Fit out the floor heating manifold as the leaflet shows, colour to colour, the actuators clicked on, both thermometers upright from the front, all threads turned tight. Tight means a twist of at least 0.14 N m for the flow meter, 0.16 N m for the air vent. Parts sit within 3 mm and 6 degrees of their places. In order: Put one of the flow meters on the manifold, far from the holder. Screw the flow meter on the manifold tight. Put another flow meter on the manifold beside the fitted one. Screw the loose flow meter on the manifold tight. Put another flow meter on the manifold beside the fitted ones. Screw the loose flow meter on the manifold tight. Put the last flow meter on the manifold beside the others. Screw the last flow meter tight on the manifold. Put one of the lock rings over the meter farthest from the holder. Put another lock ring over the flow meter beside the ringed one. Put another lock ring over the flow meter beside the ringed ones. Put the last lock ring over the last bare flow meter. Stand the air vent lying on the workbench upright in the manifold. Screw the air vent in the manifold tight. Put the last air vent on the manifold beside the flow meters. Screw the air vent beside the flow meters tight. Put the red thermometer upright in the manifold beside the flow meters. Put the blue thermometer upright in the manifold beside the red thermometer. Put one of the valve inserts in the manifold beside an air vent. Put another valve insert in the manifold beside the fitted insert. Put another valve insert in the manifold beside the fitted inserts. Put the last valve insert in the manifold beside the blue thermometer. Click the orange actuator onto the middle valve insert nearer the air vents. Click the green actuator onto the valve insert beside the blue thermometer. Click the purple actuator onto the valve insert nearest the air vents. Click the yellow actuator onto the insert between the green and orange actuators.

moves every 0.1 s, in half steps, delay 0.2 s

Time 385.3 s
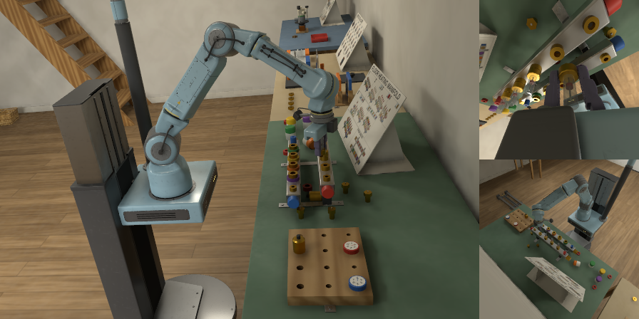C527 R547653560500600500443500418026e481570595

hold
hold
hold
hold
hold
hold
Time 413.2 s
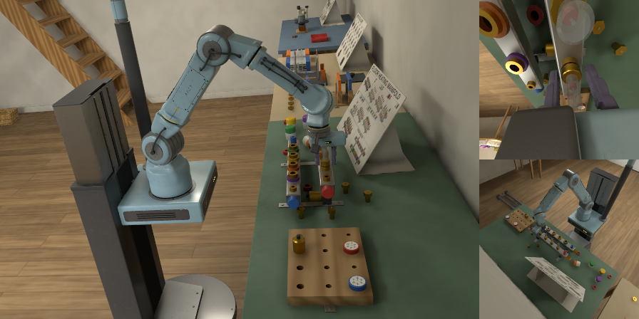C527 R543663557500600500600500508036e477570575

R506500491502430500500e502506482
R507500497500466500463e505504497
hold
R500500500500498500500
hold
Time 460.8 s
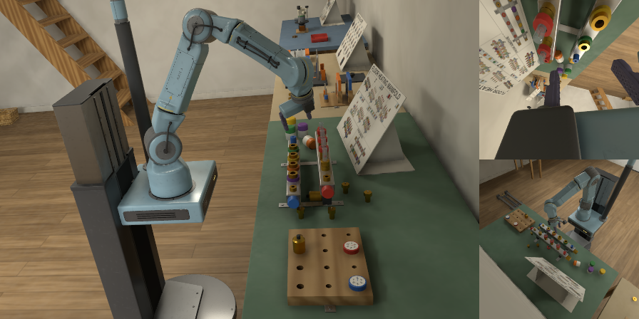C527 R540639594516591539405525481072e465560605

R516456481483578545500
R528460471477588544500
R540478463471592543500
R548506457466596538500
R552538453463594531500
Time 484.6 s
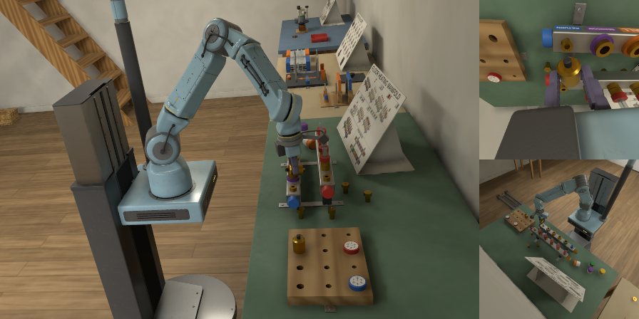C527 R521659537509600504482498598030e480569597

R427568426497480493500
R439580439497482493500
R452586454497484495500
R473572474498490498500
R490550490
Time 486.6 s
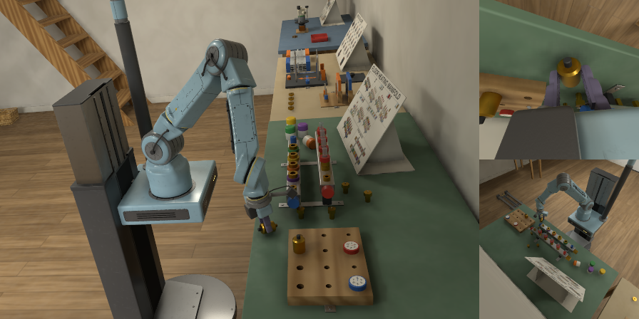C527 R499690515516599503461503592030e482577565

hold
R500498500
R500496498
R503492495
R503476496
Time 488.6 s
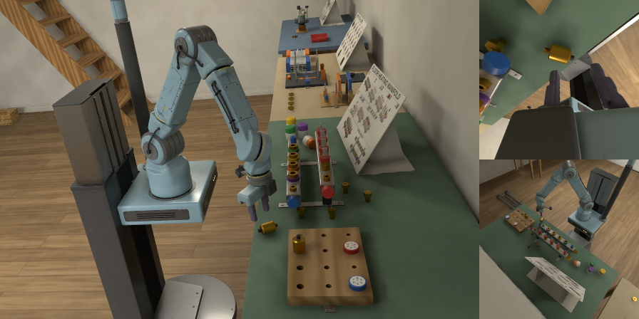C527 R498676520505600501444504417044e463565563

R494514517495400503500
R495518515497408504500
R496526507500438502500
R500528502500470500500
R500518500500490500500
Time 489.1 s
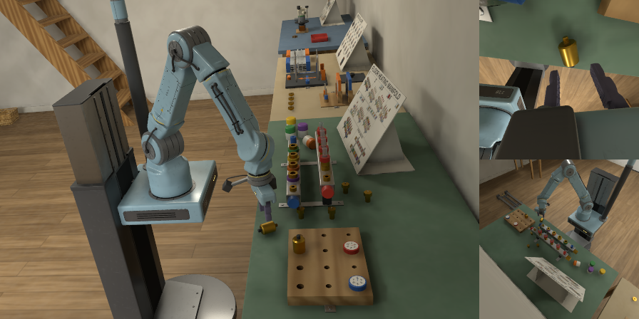C527 R497680524501600500533499406044e459565558

hold
hold
hold
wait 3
R502514498500506500500
R502526498500510500500
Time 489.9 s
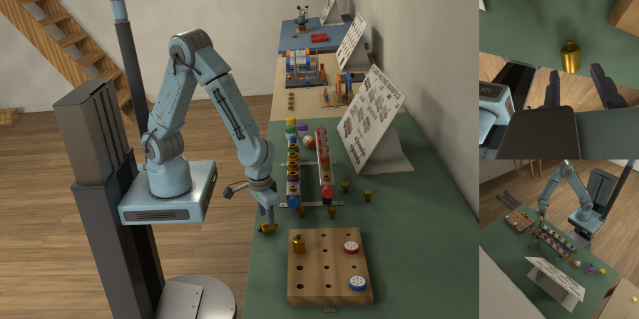C527 R497683524501600500540500408044e460567556

R502534498500508502500
R500534500
R500534500
R500528498
R501516496
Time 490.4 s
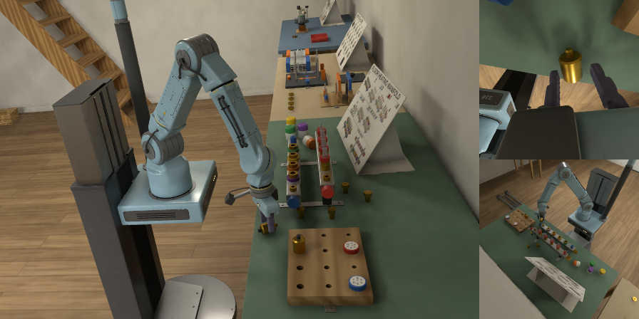C527 R497690524500600500535500406044e464570553

R501504496500500498460
R500500498500500498460
R500500500500500500460
R502500500500500500464
hold
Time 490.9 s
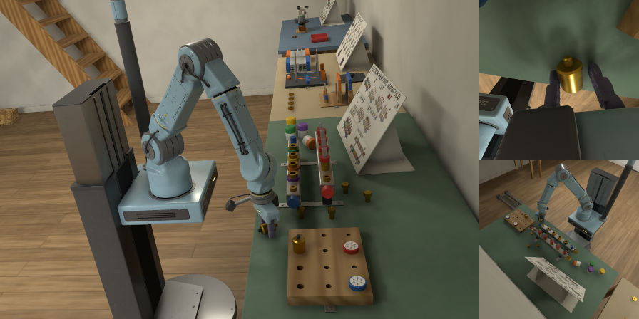C527 R497693523501600500535500406036e466573551

R500500500
hold
hold
R500486500
R502470500502504500500
R505460503510522492500
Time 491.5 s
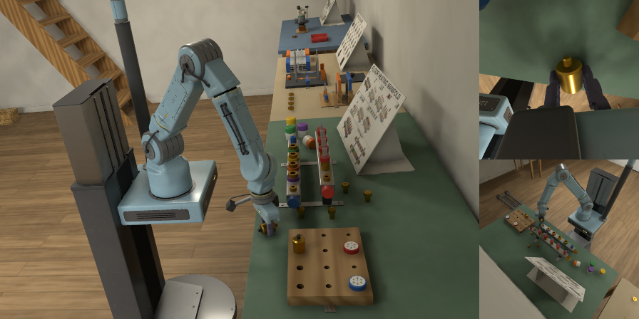C527 R497693523501600500535500406030e466573551

R513458507518544483500e458480496
R522454511531568478500e452484486
R532452515544584474500
R532454513553588478500
R534454515563590482500
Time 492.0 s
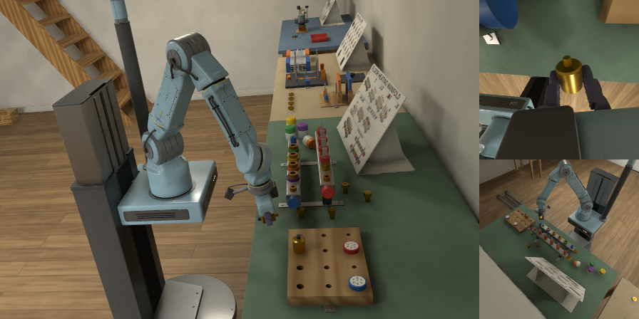C527 R500683525513598511504511401030e457568551

R536458515570586488500
R534458513577580493500
R532460513582572498500
R532460513589568504500
R532460513592560508500
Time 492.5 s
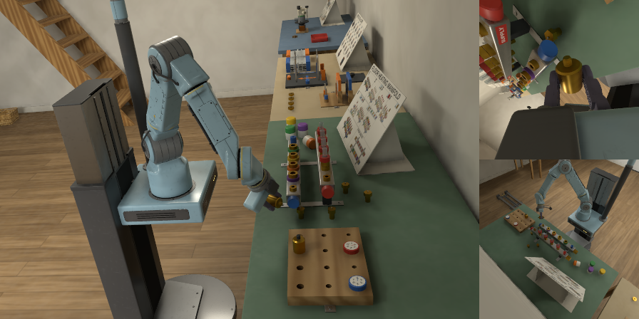C527 R509671529548578540441563449030e447569543

R534462513596552511500
R536462513601542514500
R538460514605534515500
R542464517601524516500
R544472517597516515500
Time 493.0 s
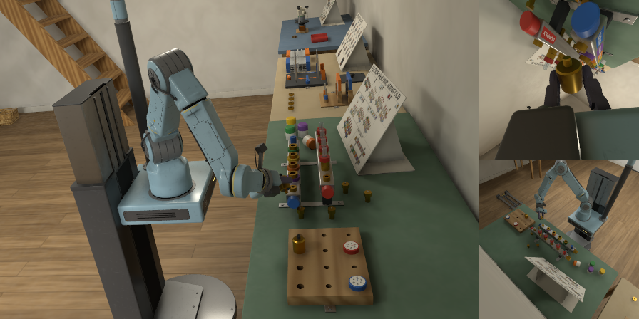C527 R519660533571537559432557546030e448575534

R532500513569508512500
R515522507540502506500
R505518503518500502500
hold
hold
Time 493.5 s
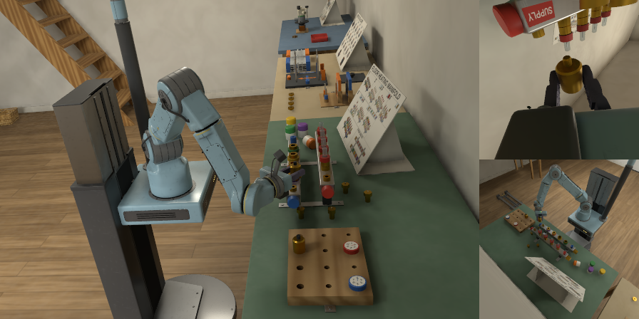C527 R528657537578501563437502578030e454586526

hold
hold
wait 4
R496506511
R490512520
R490514520
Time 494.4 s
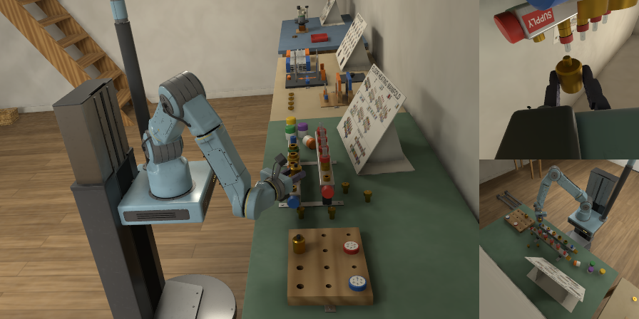C527 R528658537578500563437500578030e454588525

R493512517
R493512515
R495514513
R496514507
R497514504
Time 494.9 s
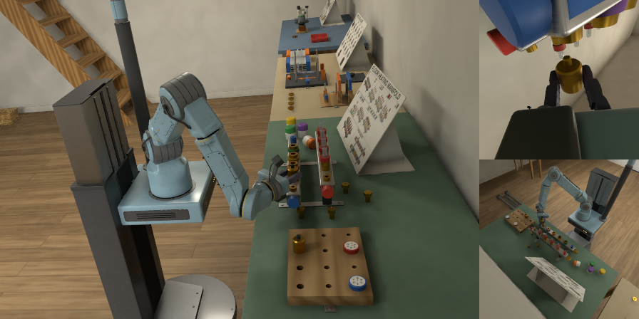C527 R525661542578500563437500578030e454588524

R498514502
R500514500
R500514500
R500512500
R500508500
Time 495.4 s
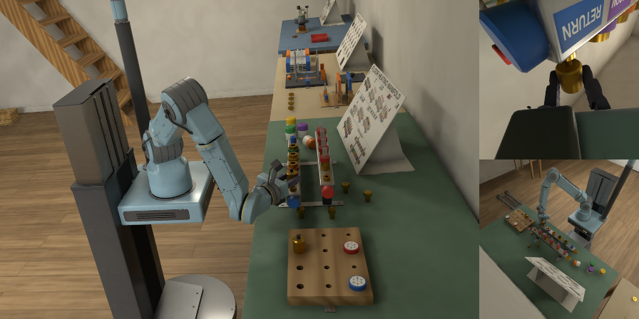C527 R525665543578500563437500578030e455591522

R500506500500500502500
hold
hold
R500506500500500502510
hold
hold
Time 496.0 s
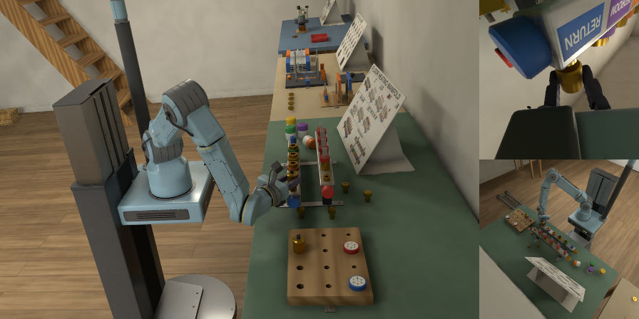C527 R525666543578500563437500578030e456592522

hold
R500498498
R503496496
R503490495
R502478498
R500466500
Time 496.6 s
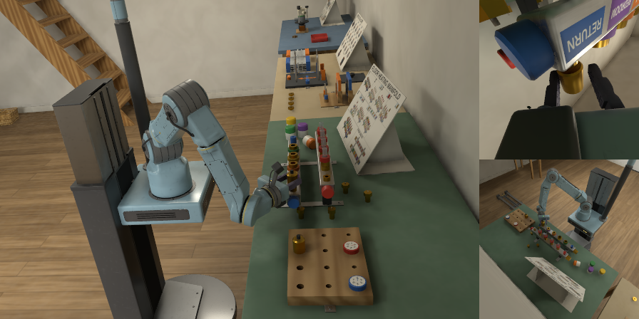C527 R525667542578500563437500578041e456592522

R500458500e482470517
R500450500494500499500
R499448504484500499500
R502458509461496500503
R502476509428490502500
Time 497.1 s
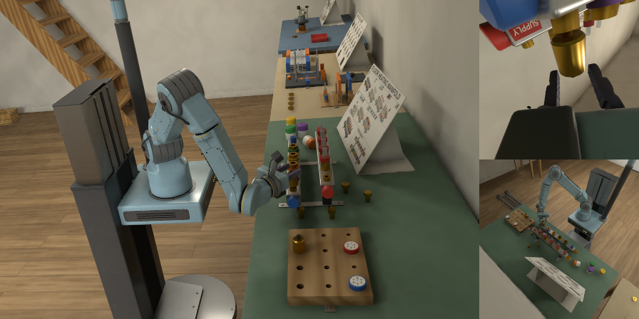C527 R526657542578501563437502578041e453585527

R500488508407482504500
R498492508403474505500
R496496507407466508500
R496498507410456510500
R496498507416448514500
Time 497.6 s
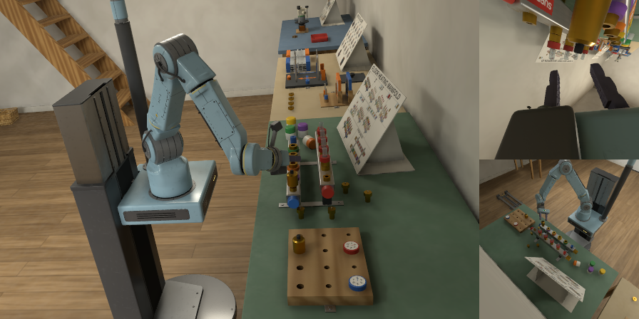C527 R526650544569544557428546552044e451566549

R496498507419442518500
R496502511428440522500
R497504514438438526500
R496508509445438530500
R494514509451436533500
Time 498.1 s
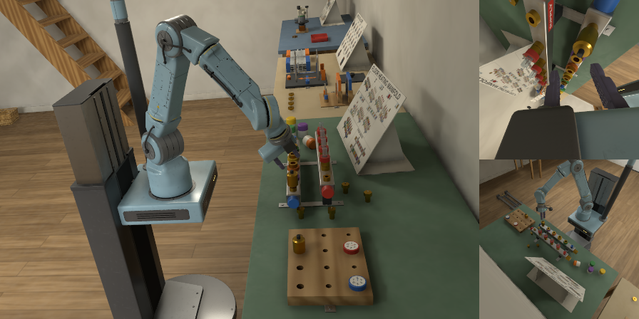C527 R524650546536588530416545470044e451558568

R494522507460442535500
R497530504477464524500
R498530502489484512500
R496518501
hold
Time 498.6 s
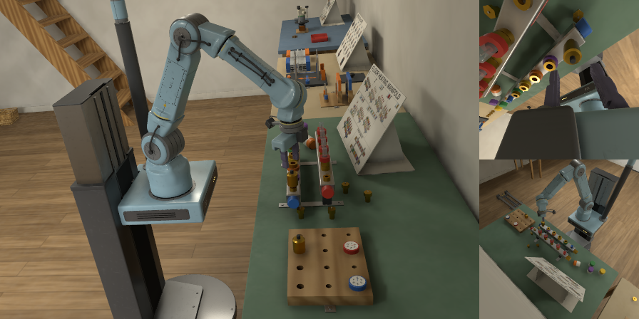C527 R524654548503600502440503420044e460560576

R500502500500500502500
hold
hold
hold
hold
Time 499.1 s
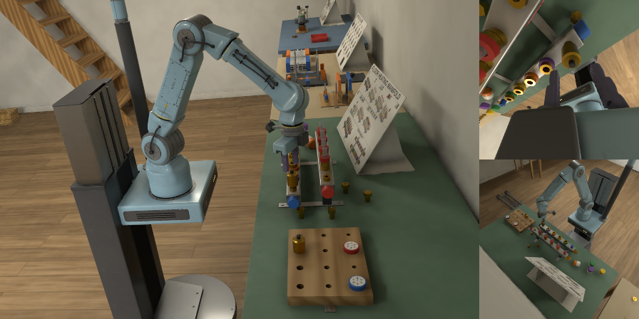C527 R523656548500600500441500419044e462560576

R500508498
R499518494
R499530494
R498538498
R500540500
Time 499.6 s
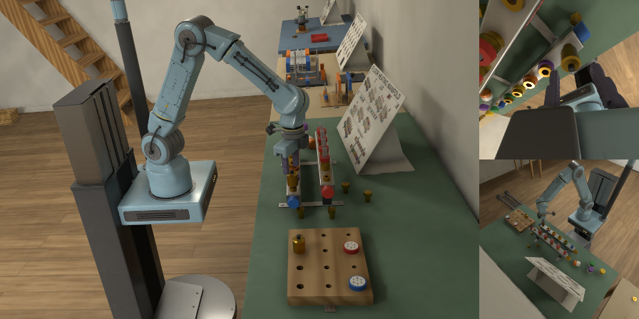C527 R523659547500600500441500419044e463561575

R498534498
R498518498
R498506498500500498460
R498500498500500498460
R498498500500500500460
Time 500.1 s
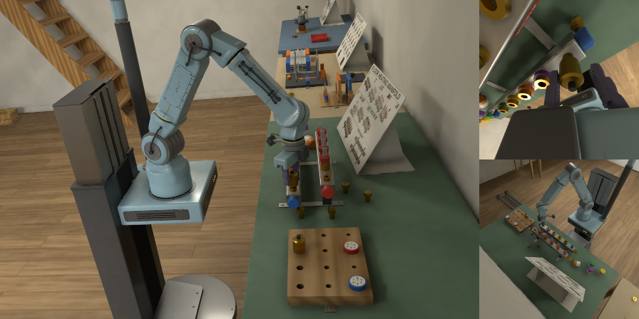C527 R523667547500600500441500419044e467564573

R498498500500500502465
hold
R498498500500500500500
hold
hold
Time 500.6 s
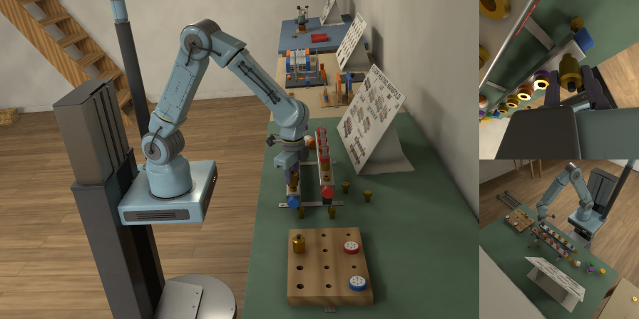C527 R523667547501600500442500419031e466564572

R503502495500548502500
R508504491500598502500
R507506487500614502500
R505506487500614502500e519508516
R501506486500614502500
R499506485500614502500
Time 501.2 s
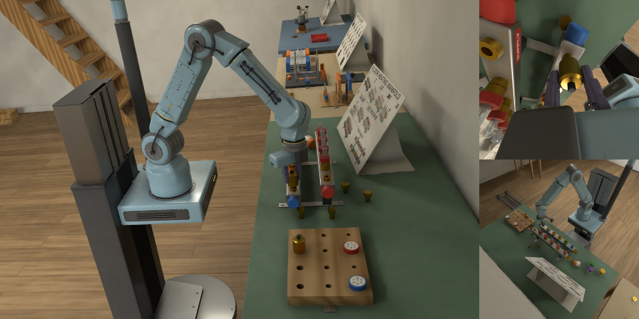C527 R524667545501600500407501464031e470565576

R496506487500616502500
R494506489500616502500
R492506490502614502500
R489506492502614502500
R489506496500616502500
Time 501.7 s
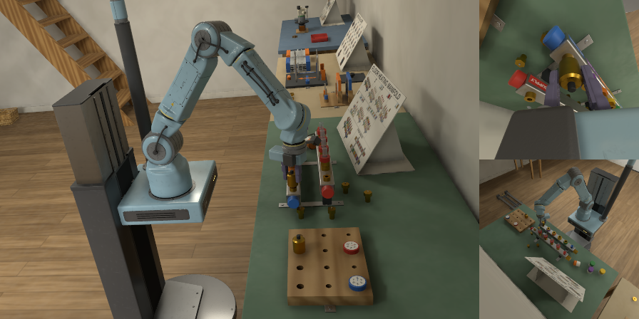C527 R523667541501600500425501566031e474566582

R488504498500610502500
R494504499500568502500
hold
hold
hold
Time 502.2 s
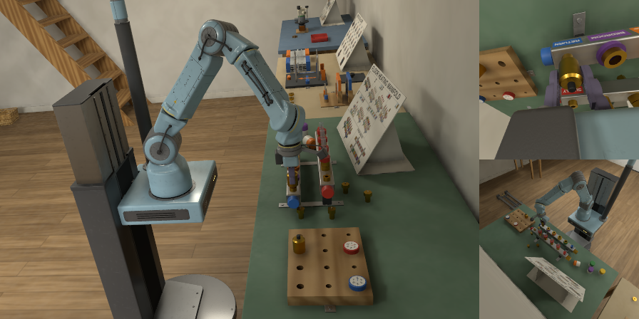C527 R520667540501600500508500600031e478568590

R502504498502502502510
hold
hold
R502500502500500500500
R502498498500490500500
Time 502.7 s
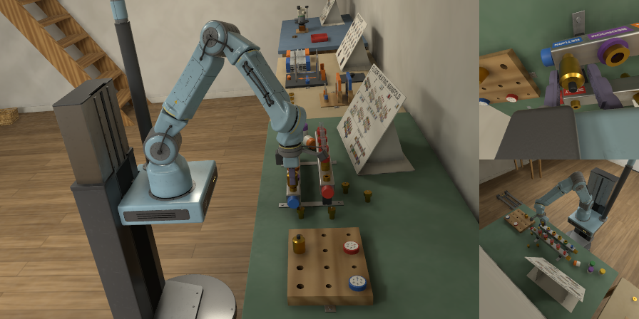C527 R520668540500600500510500599041e478568590

R503496495500470500500
R507496495500444500500
R512498500500414498500
R517500507500394498500
R515500509500390500500
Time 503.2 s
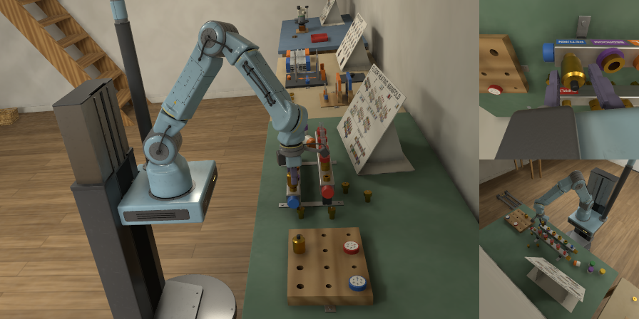C527 R522667539500600500478500598041e478568587

R514500513500390500500
R511500515500390498500
R505500517500390498500
R500500518500390500500
R498500518500390500500
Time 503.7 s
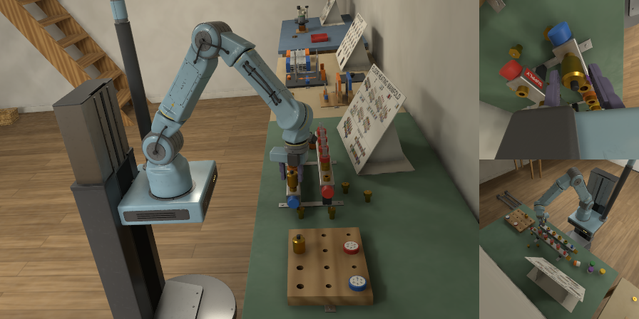C527 R525667542501600500404501529041e474566580

R496500518500390500500
R493500517500390500500
R489500514502390500500
R486500509502390498500e473494470
R482500507500388498500e471494470
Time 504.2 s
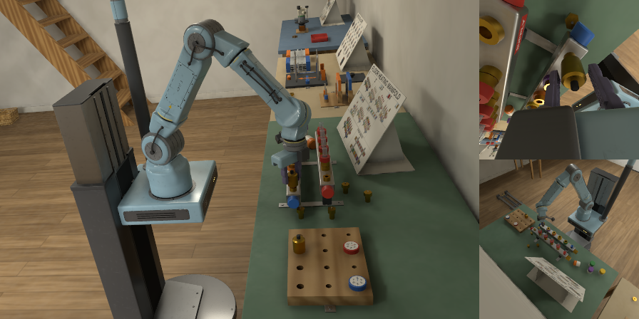C527 R524667547500600500427500431041e469564575

R481498504500390498500
R483500503500390498500
R482500496500390498500
R483500493500390500500
R485500491500392500500
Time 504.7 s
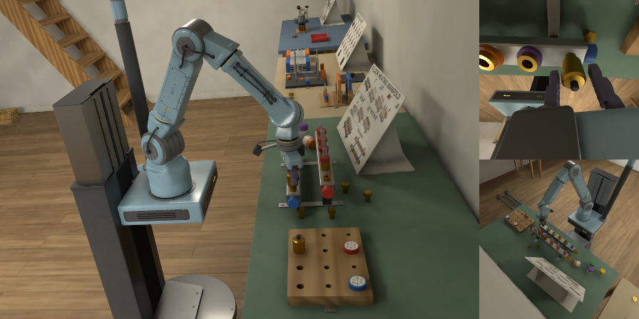C527 R520667548500600500525500403041e462563567

R488500487500392498500
R491500484502396498500
R493500484502396498500
R497500483500394498500
R501500484500396498500
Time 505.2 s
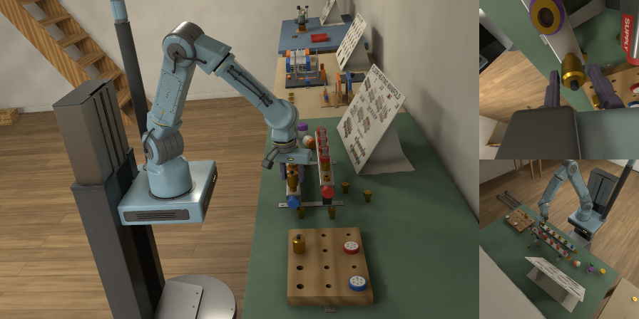C527 R516667545500600500596500472041e456563559

R506500483500396498500
R507500483500396498500
R509500487500402498500
R509500494500436500500
R506500499500470500460
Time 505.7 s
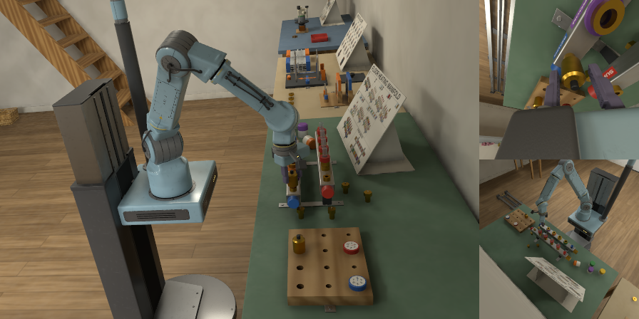C527 R517667541500600500575500566041e452567549

R504500503500488500500
hold
hold
hold
hold
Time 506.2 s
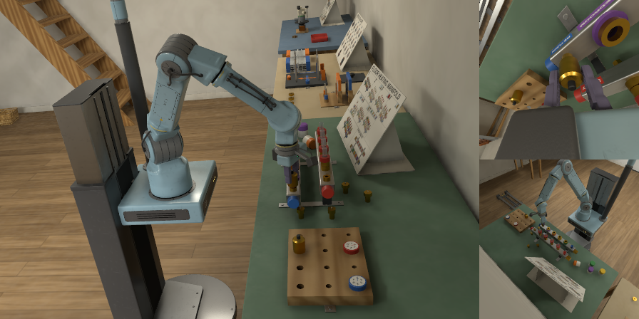C527 R518667540500600500558500581031e452569546

R498500500500512500500
R495502505500552500500
R492502509500590502500
R493502513500608502500
R495502513500610502500
